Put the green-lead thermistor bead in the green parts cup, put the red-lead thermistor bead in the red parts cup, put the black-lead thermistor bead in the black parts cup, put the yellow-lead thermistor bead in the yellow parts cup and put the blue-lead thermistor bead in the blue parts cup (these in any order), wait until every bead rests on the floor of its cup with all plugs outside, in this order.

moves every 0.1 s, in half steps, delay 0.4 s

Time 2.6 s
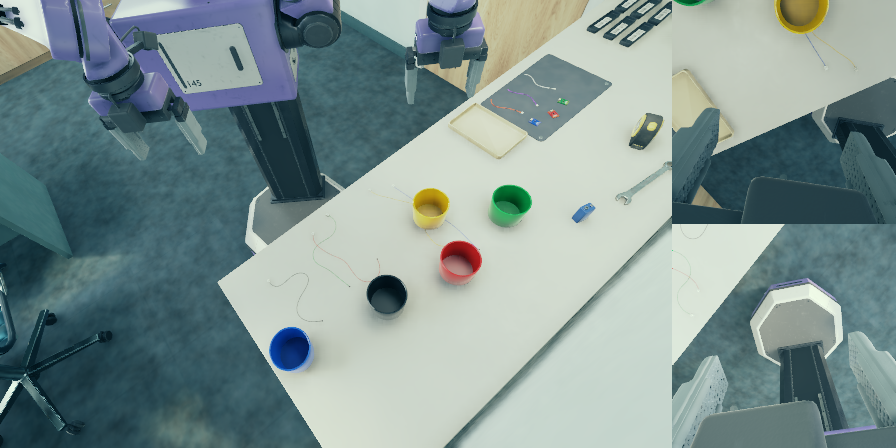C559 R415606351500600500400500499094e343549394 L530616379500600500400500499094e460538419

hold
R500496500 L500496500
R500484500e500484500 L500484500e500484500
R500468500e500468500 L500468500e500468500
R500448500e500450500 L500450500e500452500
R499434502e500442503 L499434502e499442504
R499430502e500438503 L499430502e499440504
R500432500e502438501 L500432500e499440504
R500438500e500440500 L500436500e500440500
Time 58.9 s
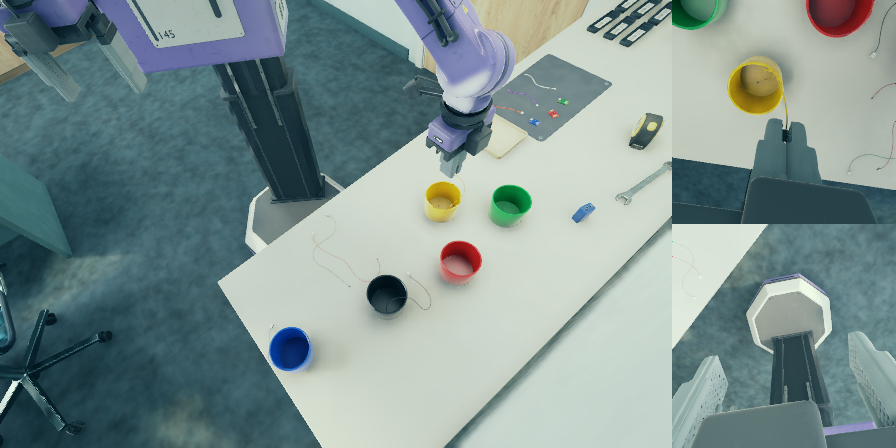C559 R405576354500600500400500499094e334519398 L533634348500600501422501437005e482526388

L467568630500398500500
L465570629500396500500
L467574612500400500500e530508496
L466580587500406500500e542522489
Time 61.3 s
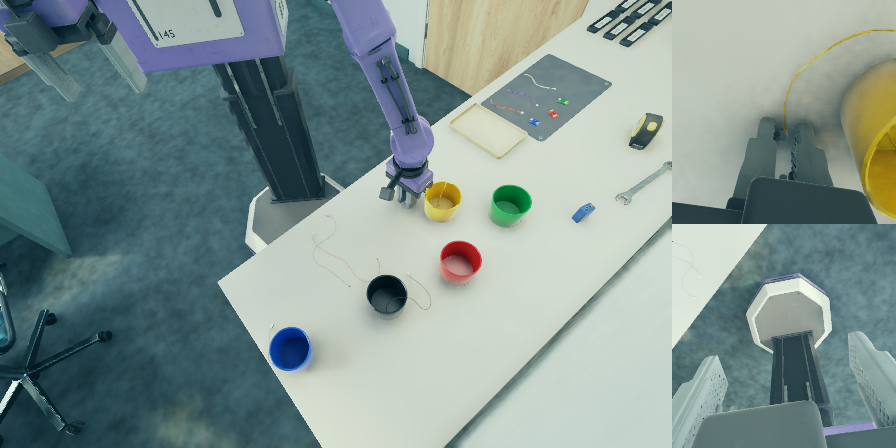C559 R405576354500600500400500499094e334519398 L517684367500600500568500426016e489550374

L554406526500590500500e505434544
L570424532500614500500
L576444534502626501500
L573460535502622501500
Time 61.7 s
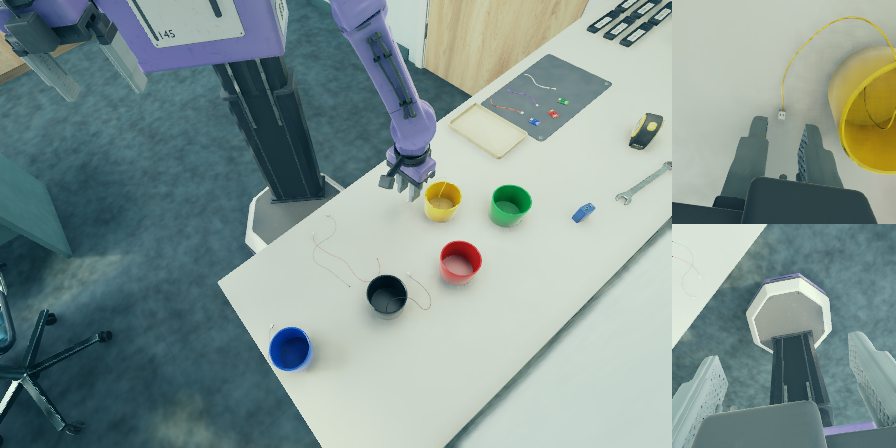C559 R405576354500600500400500499094e334519398 L518673368501600500564500423026e484542377

L559472527503598500500
L543480521501572498500
L526488512501544498500
hold
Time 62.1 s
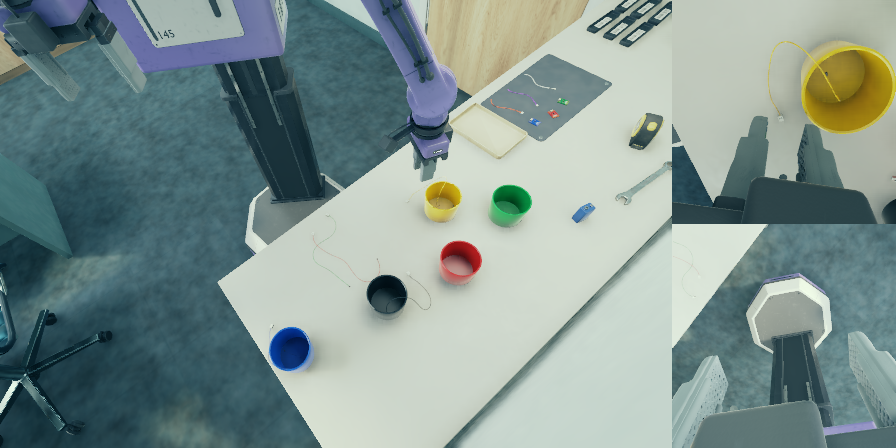C559 R405576354500600500400500499094e334519398 L527660371501600499518499402026e487532384

hold
hold
hold
hold
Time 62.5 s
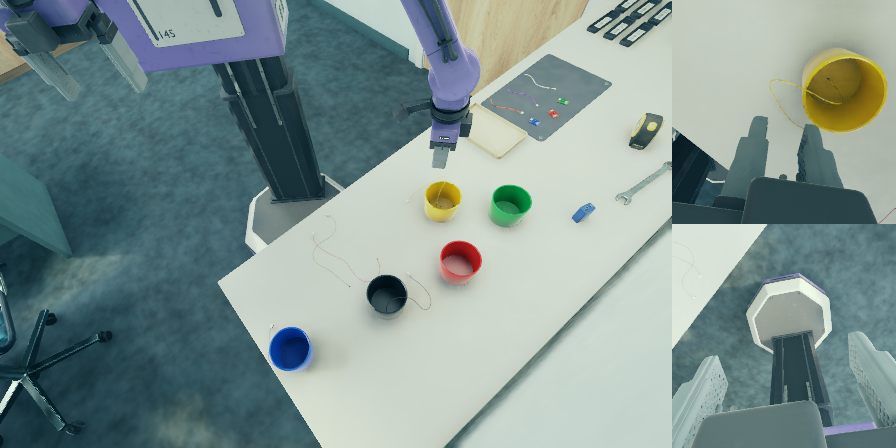C559 R406576354500600500400500499094e334519398 L535656375500600500474500404026e494529388

hold
hold
hold
hold
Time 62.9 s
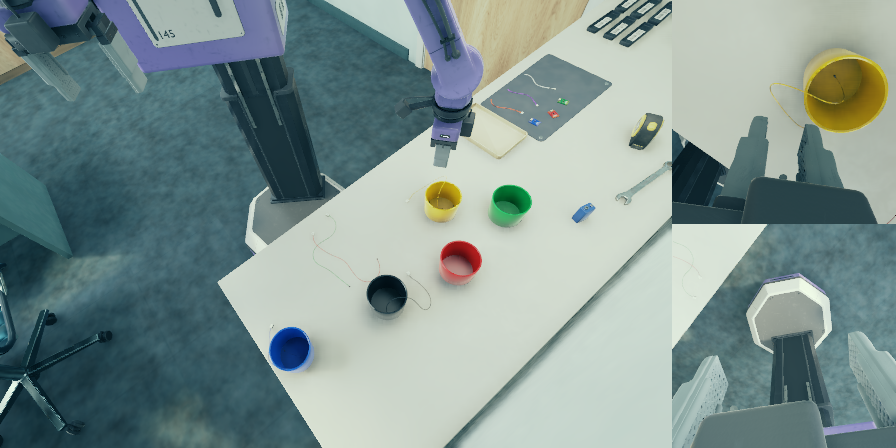C559 R405576354500600500400500499094e334519398 L535656375500600500470500405026e494529389

hold
hold
hold
hold
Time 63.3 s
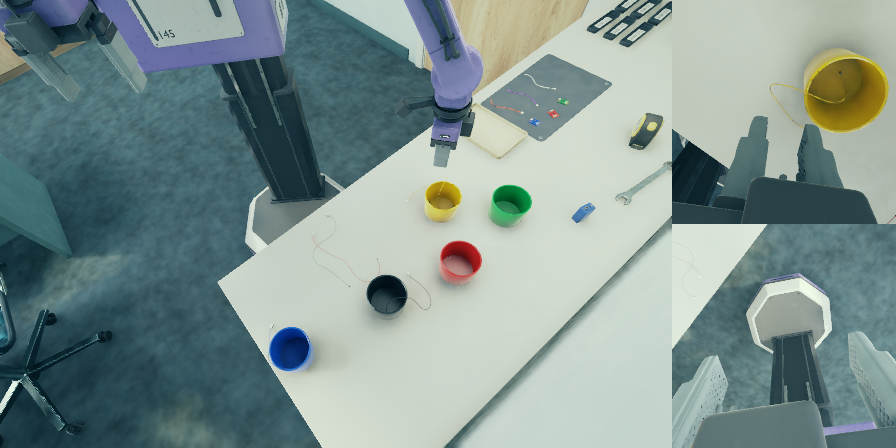C559 R405576354500600500400500499094e334519398 L535656375500600500470500405026e494529388

hold
hold
hold
hold
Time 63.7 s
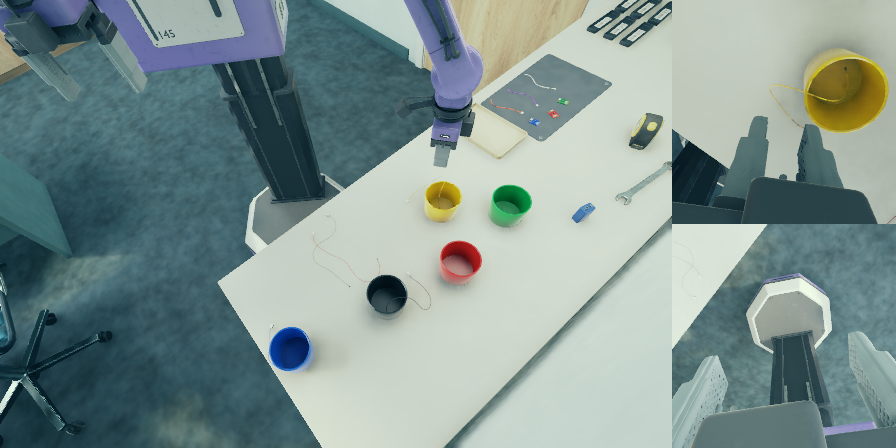C559 R405576354500600500400500499094e334519398 L535656375500600500470500405026e494529388

hold
hold
hold
hold
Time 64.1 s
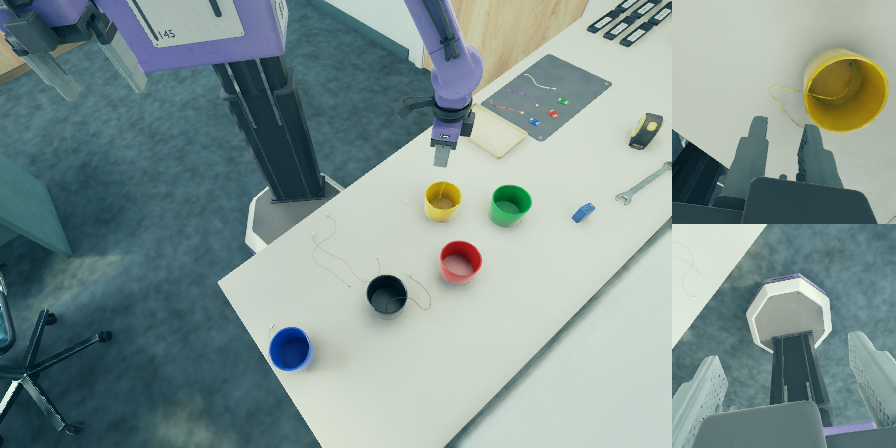C559 R405576354500600500400500499094e334519398 L535656375500600500470500405026e494529388

hold
L485502495500506500500
L469508489500516500500
L439518479500532500500
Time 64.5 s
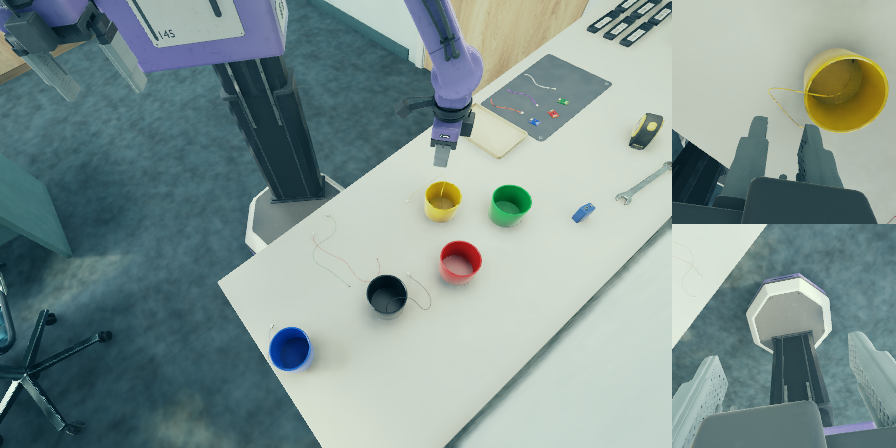C559 R405576354500600500400500499094e334519398 L535656375500600500470500405026e494529388

L410528467500548500500
L379536456500564500500
L356544449500576500500
L343548443499584502500
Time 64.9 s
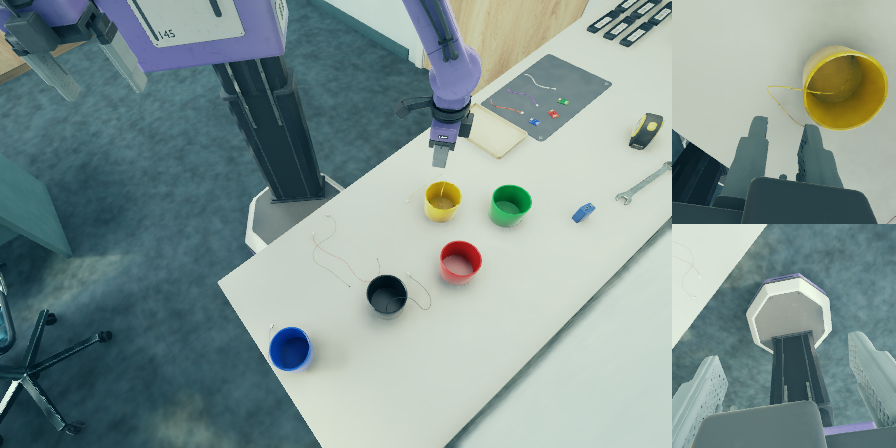C559 R405576354500600500400500499094e334519398 L534656375500600500468500405026e494529388

L336550442499588502500
L333550440499590502500e418534463
L331550441499590502500
L331552441500586500500
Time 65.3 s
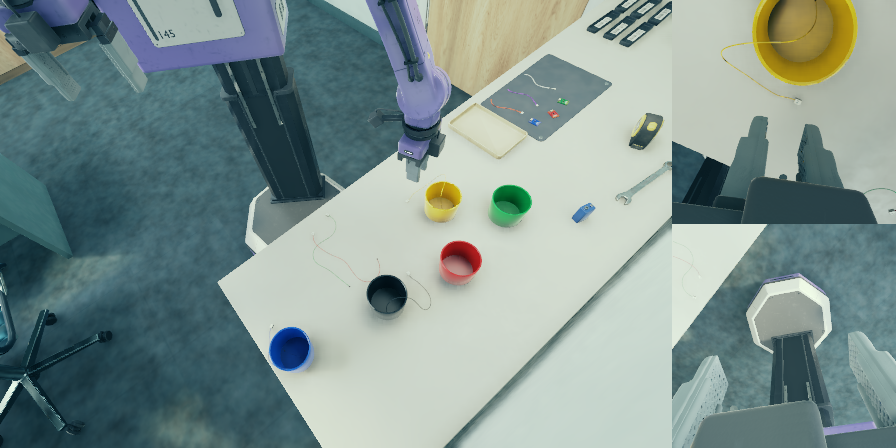C559 R405576354500600500400500499094e334519398 L519661369501600500443501418026e489529386

L333552442500582500500
L343548446502572501500
L359544452500558503500
L390534462500542503500
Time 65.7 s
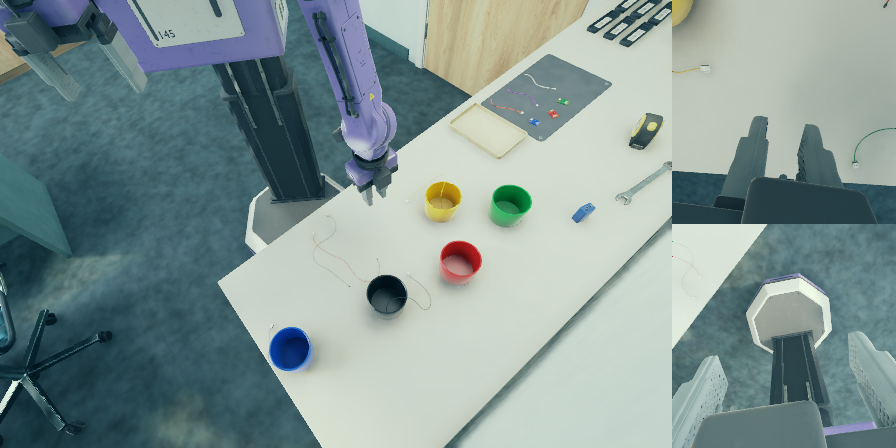C559 R406576354500600500400500499094e334519398 L495669360501600500412501452026e478534381

L420526473499526502500
L453514483
hold
hold
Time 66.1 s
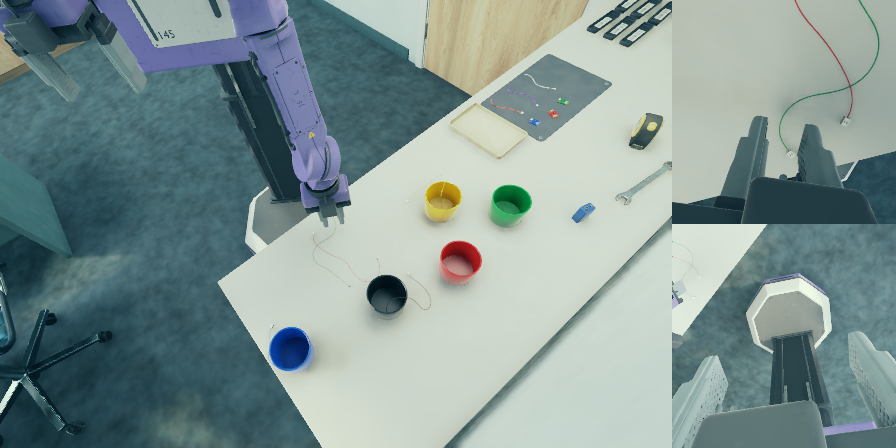C559 R405576354500600500400500499094e334519398 L471676352501600500401501490026e461542377

hold
L500500500
hold
L499502502
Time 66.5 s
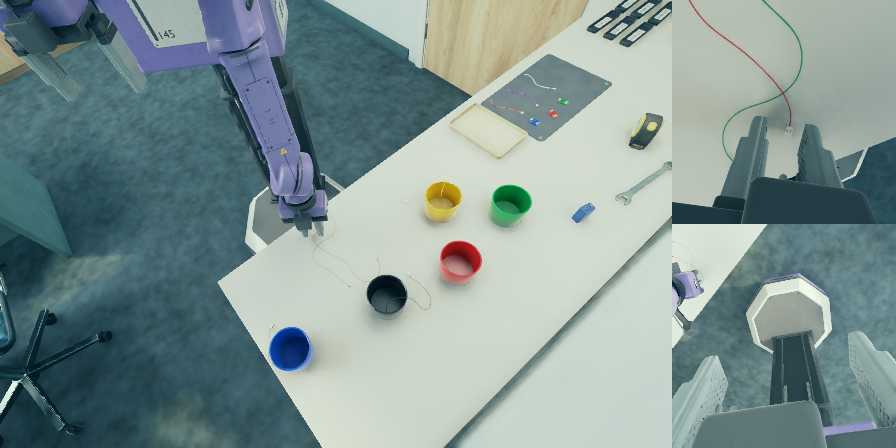C559 R405576354500600500400500499094e334519398 L461679348500600500400500501026e455546377

L498512506500496500500
L496522510500492500500
L496528510500490500500
L496528507500490500500
L498520506
L499512502500496500474
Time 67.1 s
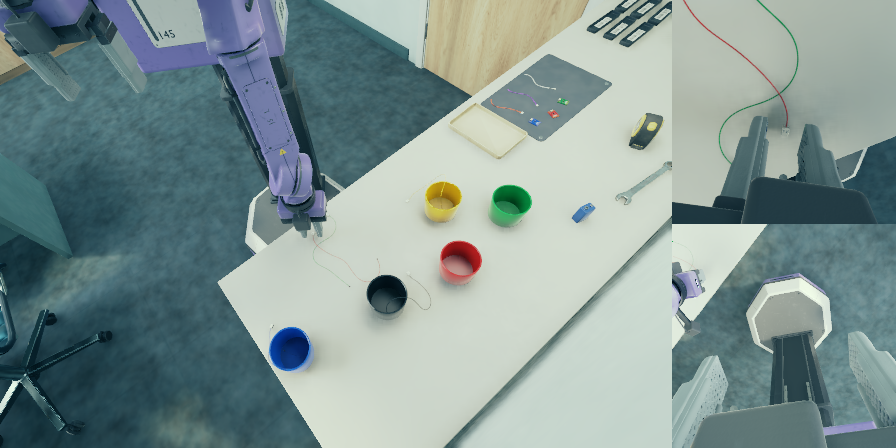C559 R405576354500600500400500499094e334519398 L461680348500600500400500501026e455546377

hold
hold
hold
L502498501
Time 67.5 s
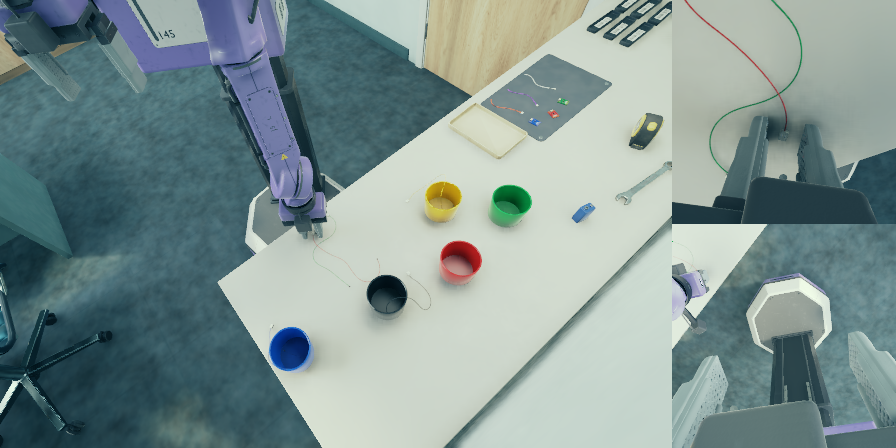C559 R405576354500600500400500499094e334519398 L460684349500600500400500496026e454549375

L504488498
L511470494
L524440484500502500500
L541412474500504500500
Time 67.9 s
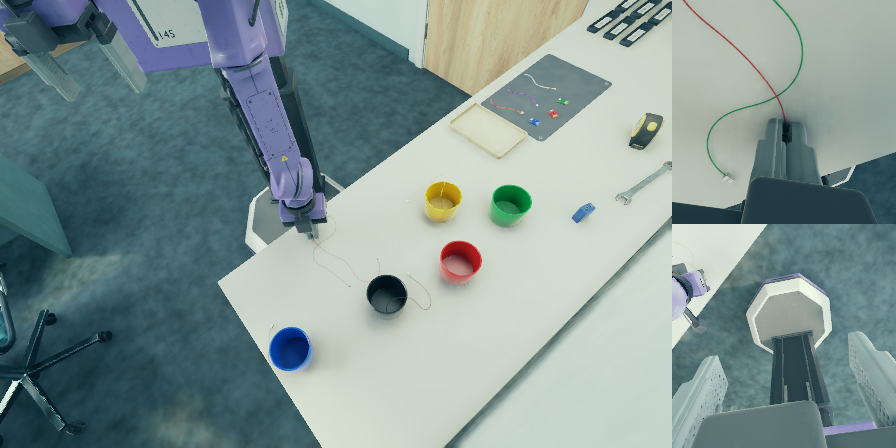C559 R405576354500600500400500499094e334519398 L460685350500600500400500495005e454550375

L561384463500508500500e523422538
L580368453500512500500e531418543
L597360446500518500500e541420544
L608358446502524501500e551428542
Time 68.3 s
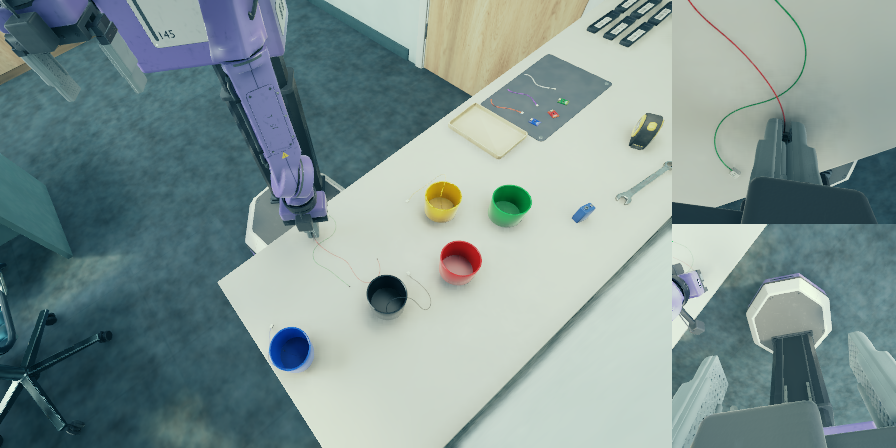C559 R405576354500600500400500499094e334519398 L461681349500600500400500496005e455547376

L618360449502530501500
L624360454500536500500
L618356462501540498500
L606352470501542498500
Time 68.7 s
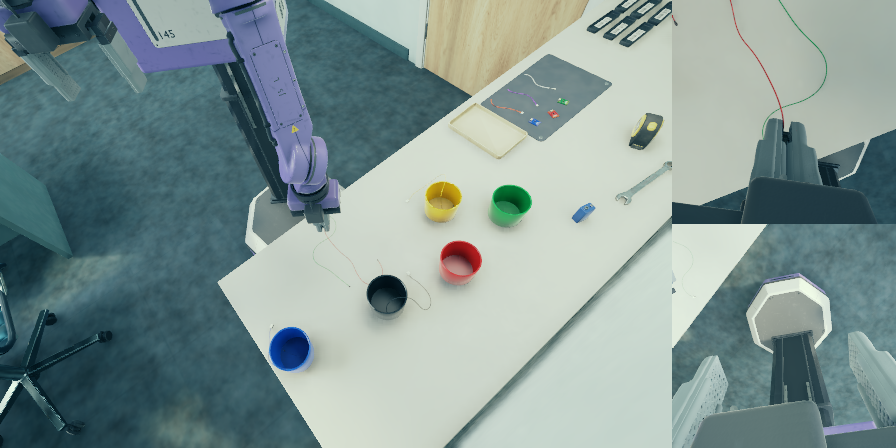C559 R405576354500600500400500499094e334519398 L471663343500600499400500501005e459535382

L586346480501544498500
L570344487501544498500
L563360491500546500500e537460556
L566384494500546500500e540472543
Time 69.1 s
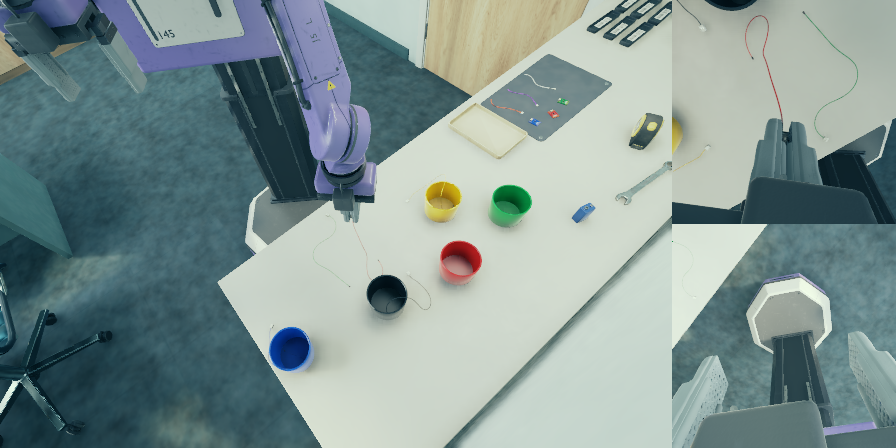C559 R405576354500600500400500499094e334519398 L489642335499600499402499518005e469525388

L583424496500546500500e553488525
L599456496501546498500e567502511
L619482494501544498500e579514500
L629494495500540500500e586524495
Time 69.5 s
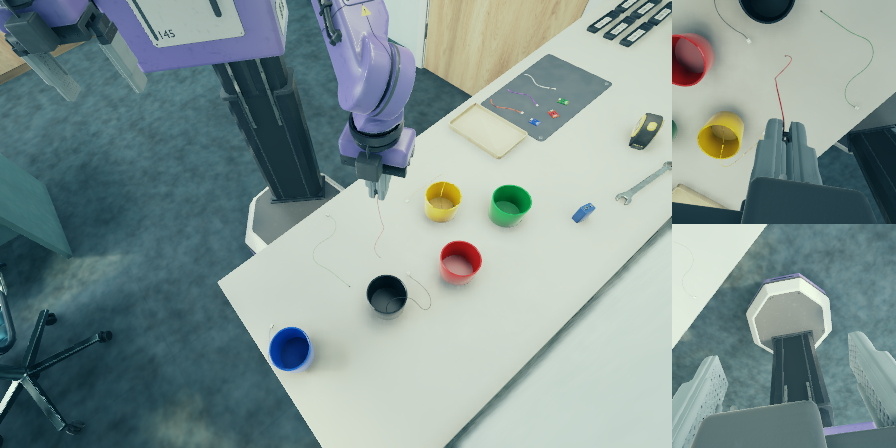C559 R405576354500600500400500499094e334519398 L501619332500600500408500539005e476517397

L633498496498536499500
L626500498498532499500
L612500499498528499500
L594500499498522499500
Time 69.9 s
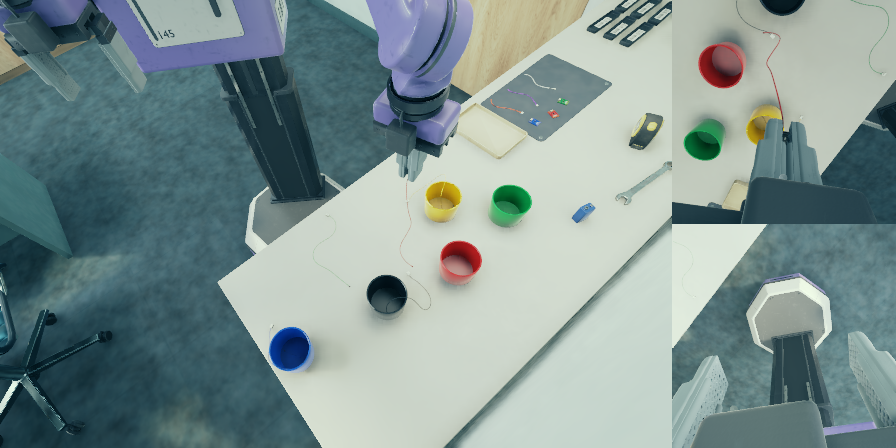C559 R405576354500600500400500499094e334519398 L514610332499600500420499560005e485516400

L569500499500516497500
L548500499501510498500
L527500500
L513500501500504500500
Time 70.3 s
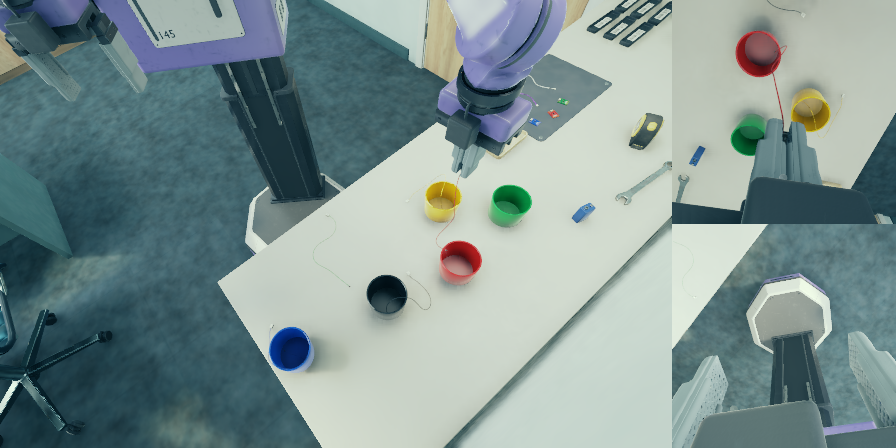C559 R406576354500600500400500499094e334519398 L533609331499600500432500573005e498521399

hold
hold
hold
hold
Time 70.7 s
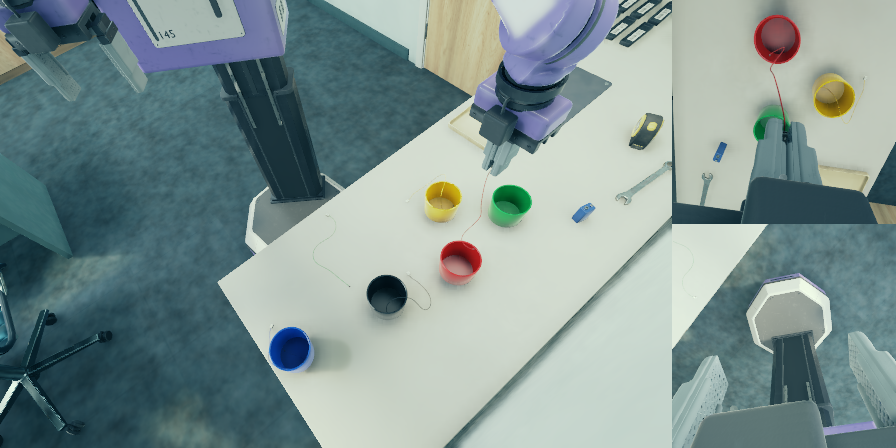C559 R406576354500600500400500499094e334519398 L542609331500600500438500578005e503524399

hold
hold
hold
hold
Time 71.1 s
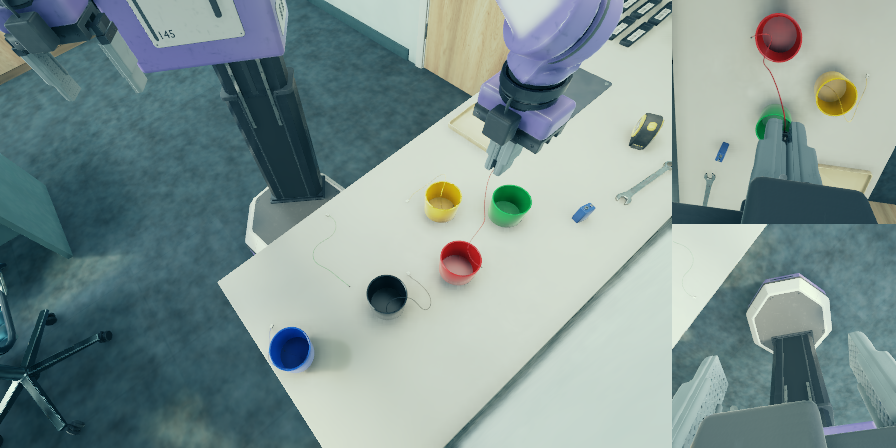C559 R405576354500600500400500499094e334519398 L543610331500600500438500579005e504524399

hold
hold
hold
hold
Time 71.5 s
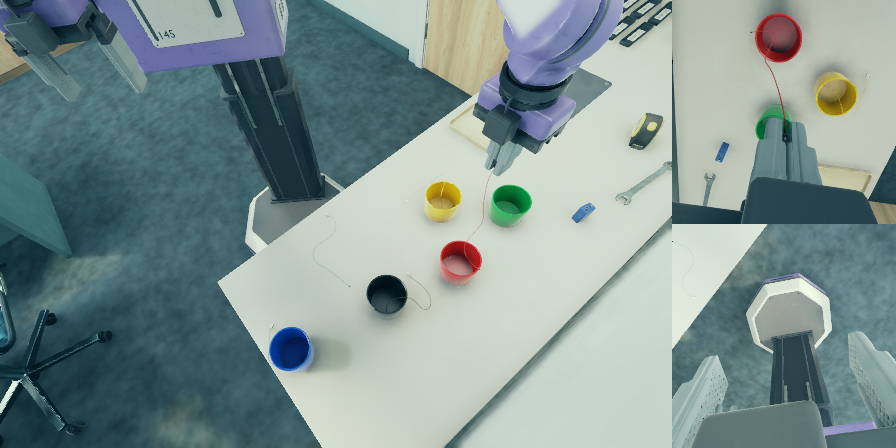C559 R405576354500600500400500499094e334519398 L543610331500600500438500579005e504524399

hold
hold
hold
hold
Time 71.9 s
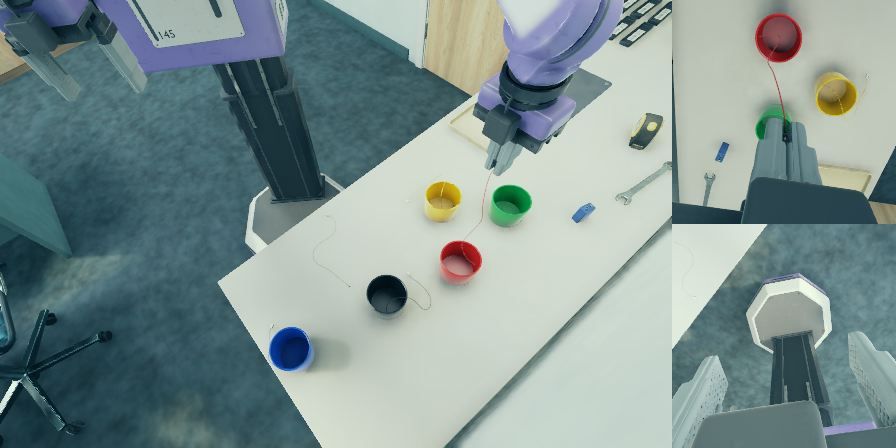C559 R405576354500600500400500499094e334519398 L543610331500600500438500579005e504524399

hold
hold
hold
hold
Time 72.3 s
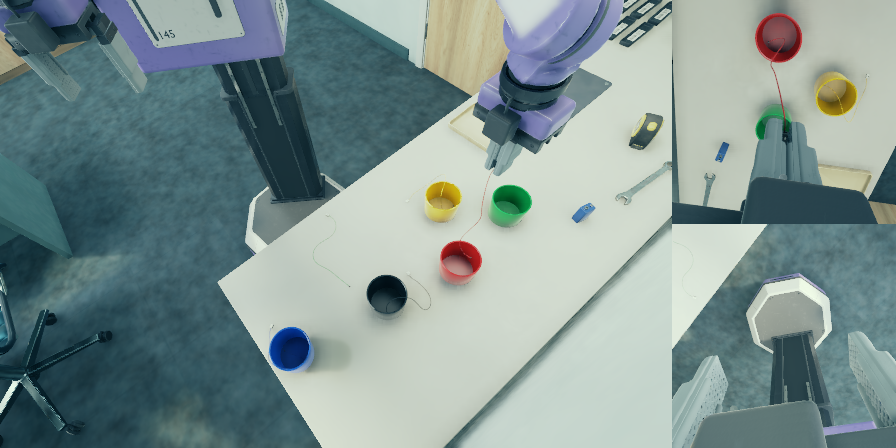C559 R405576354500600500400500499094e334519398 L543610331500600500438500579005e504524399

hold
hold
hold
hold
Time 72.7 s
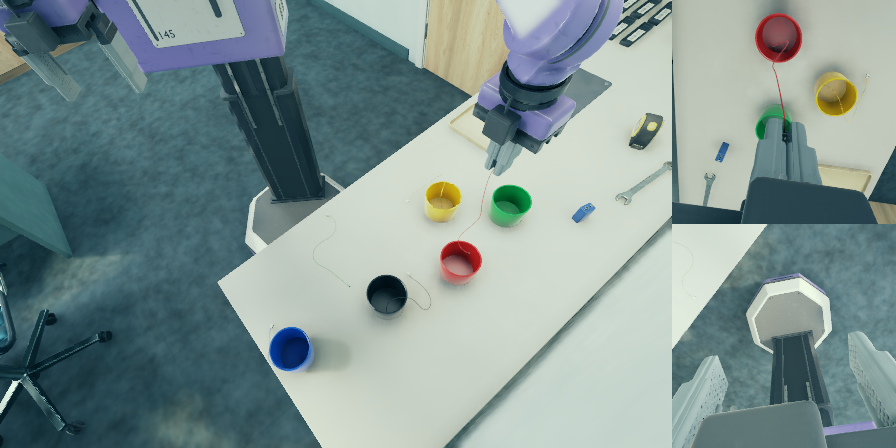C559 R405576354500600500400500499094e334519398 L543610331500600500438500579005e504524399

hold
L499500502
L497500503
L495500506
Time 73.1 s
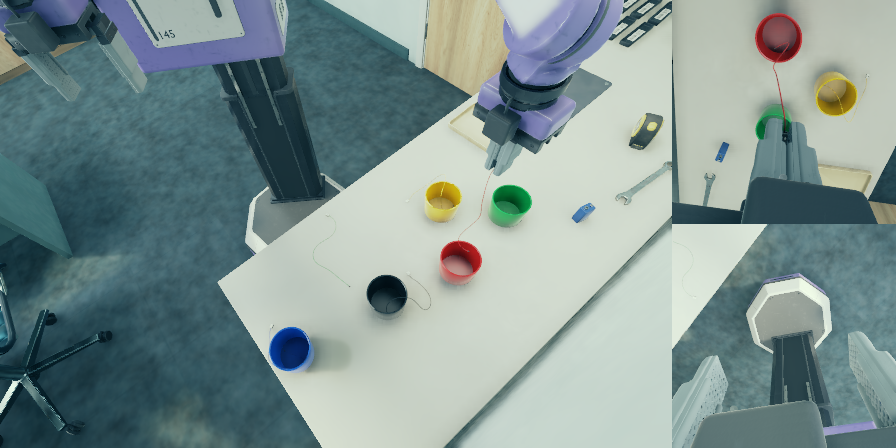C559 R405576354500600500400500499094e334519398 L543610331500600500438500579005e504524399

L493500508
L492512509500496500500
L492528509500492500500
L492556506500484500500
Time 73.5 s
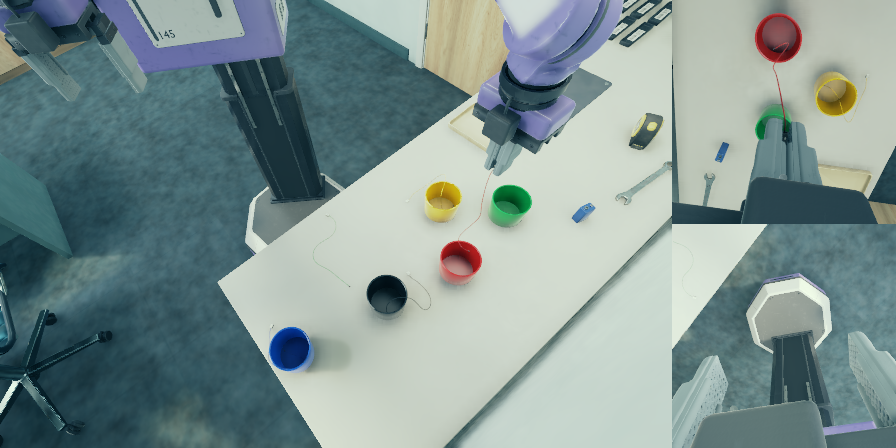C559 R405576354500600500400500499094e334519398 L543610331500600500438500579005e504524399

L493582499500476500500
L493600481500464500500
L494604455500454500500
L494588418500442500500
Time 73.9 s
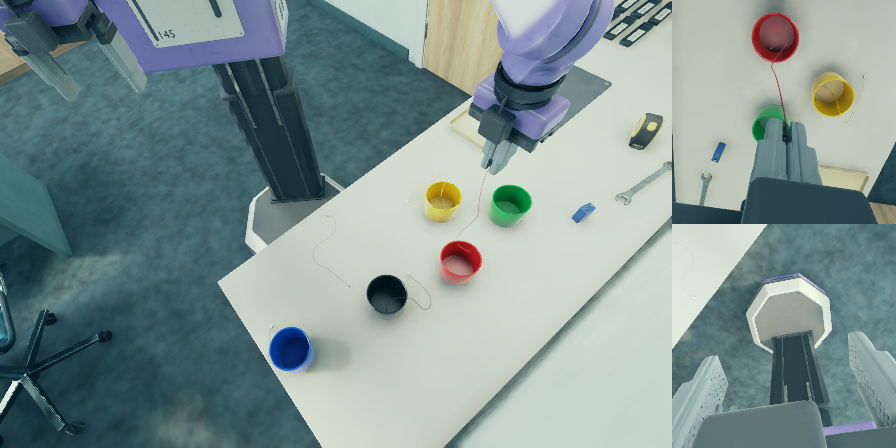C559 R405576354500600500400500499094e334519398 L542611332500600500437500578005e503523399

L492570390498432499500
L489552369498426499500
L486542369497420497500
L484540399496412499500
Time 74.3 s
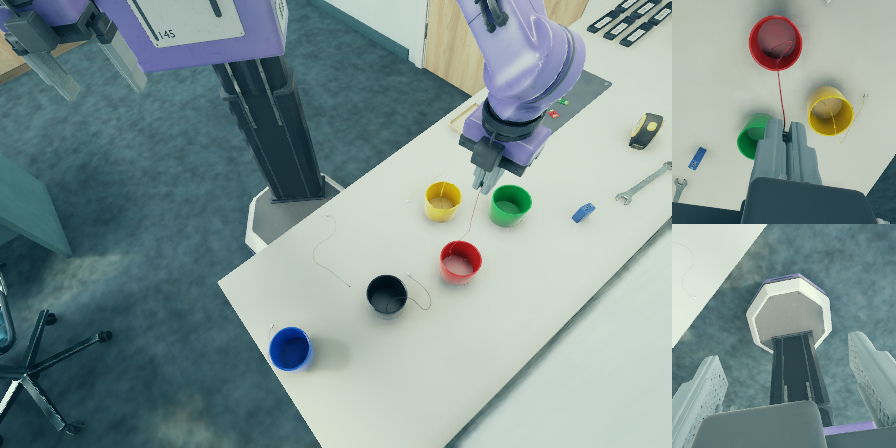C559 R405576354500600500400500499094e334519398 L541622332500600500428500570005e503529394

L480544443496404499500
L479550506497394500500
L479554558500386500500e462468498
L477556599502380501500e452442509
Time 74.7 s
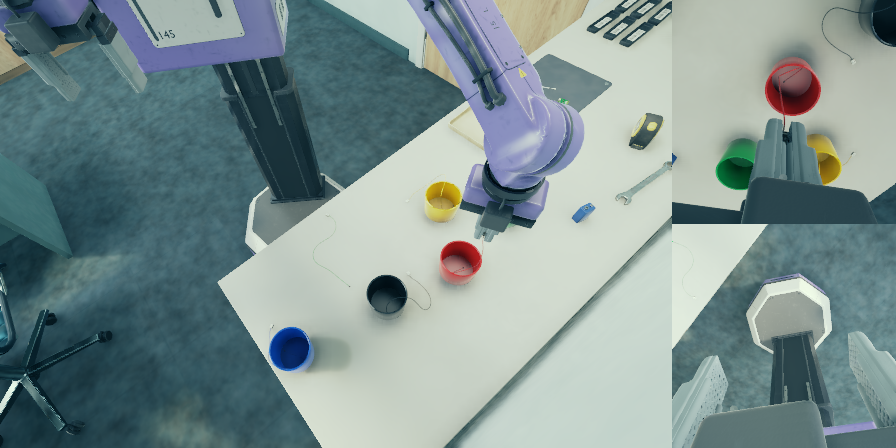C559 R405576354500600500400500499094e334519398 L540633314500600501407500537005e502545380

L478558624502376501500e450438512
L478560635500374500500
L480562636500374500500
L479570622500376500500
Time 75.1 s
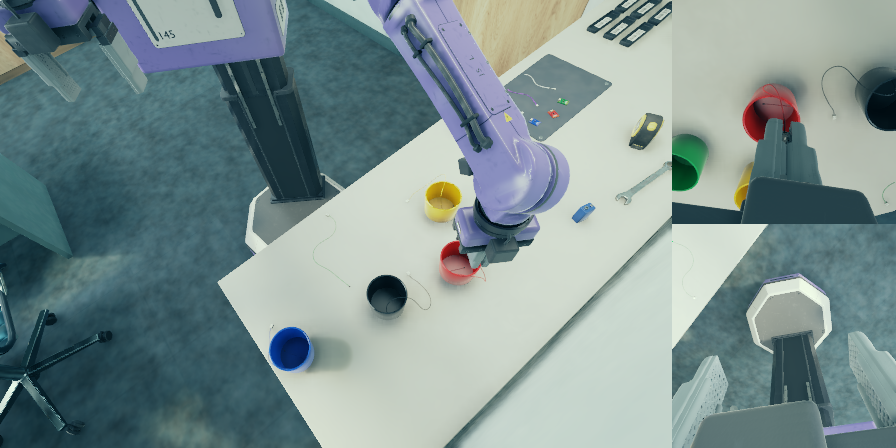C559 R406576354500600500400500499094e334519398 L537641309500600500401500486005e498551376

L474578600502380501500
L469592563502386501500
L466606526503392500500
L466616494501402498500
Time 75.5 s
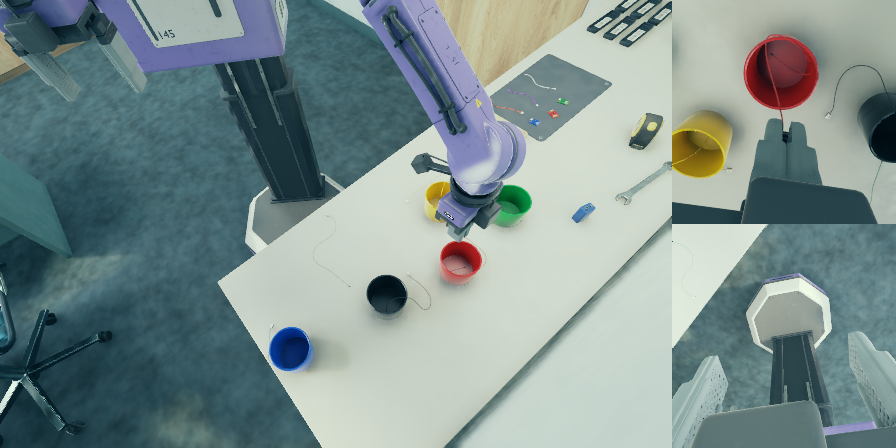C559 R405576354500600500400500499094e334519398 L534650328500600499430500429005e491542378

L465618473500412500500e474602456
L469606468500428500500e479594466
L475588473497446500500e485582474
L484562481497466500500e495558485
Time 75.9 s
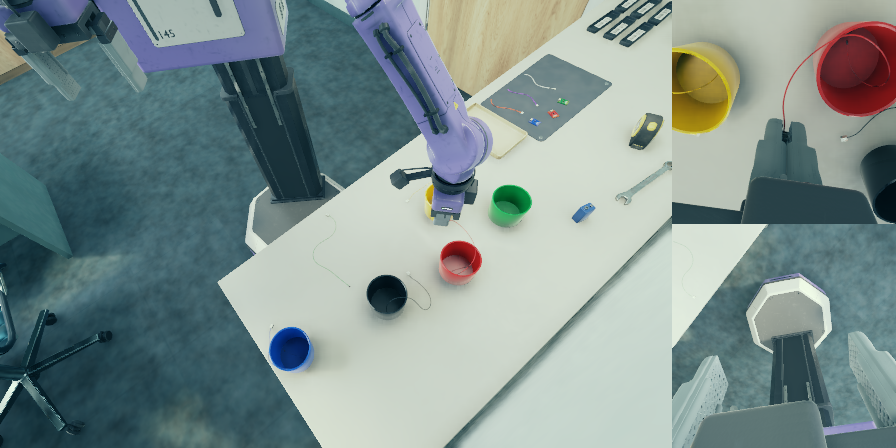C559 R405576354500600500400500499094e334519398 L530663340500600500483500401005e488545376

L491540489e498534493
hold
L498510499500498500511
hold
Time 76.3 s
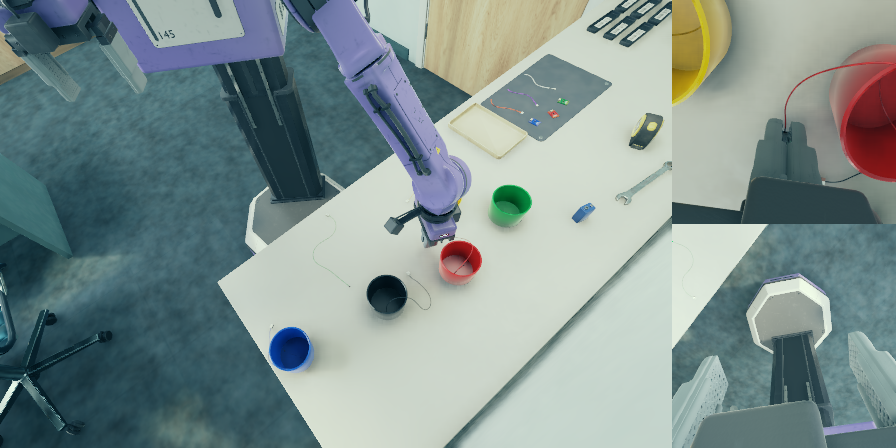C559 R405576354500600500400500499094e334519398 L525679336500600501525501403005e484559370

hold
hold
L500496500
L500484500
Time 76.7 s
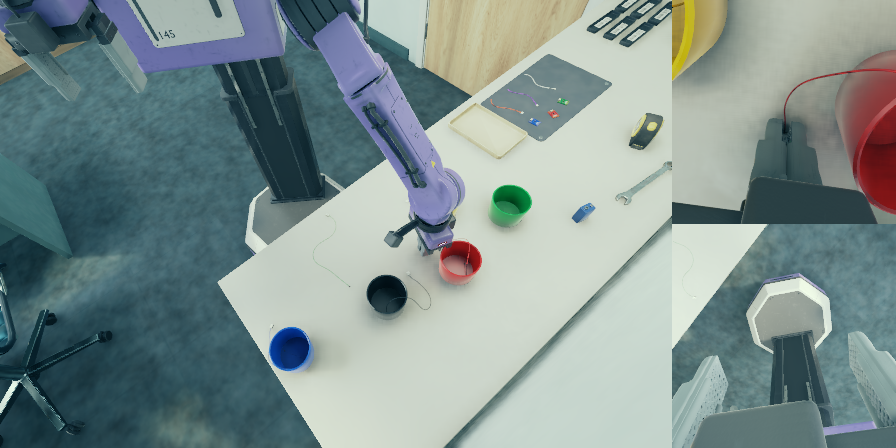C559 R405576354500600500400500499094e334519398 L524684335500600500532500405010e484564369

L499466502
L499432502
L498400506500500500510
L498376509
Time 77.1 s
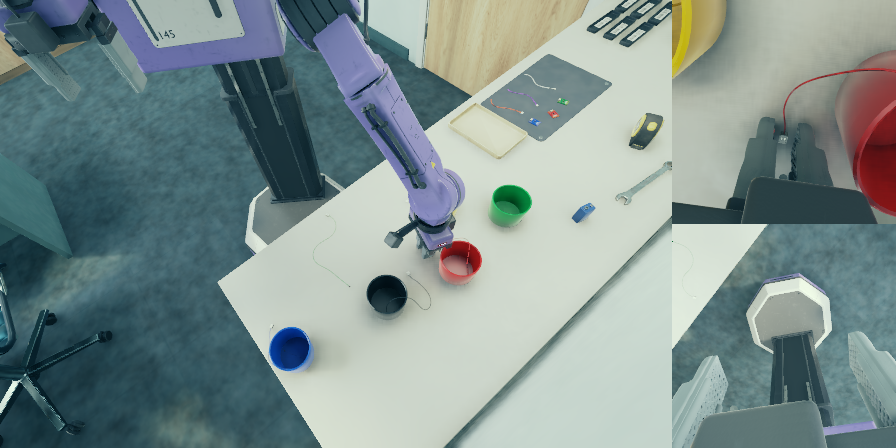C559 R405576354500600500400500499094e334519398 L524684335500600500532500405016e484564369

L497368513
L497388516
L497416516
L499450513
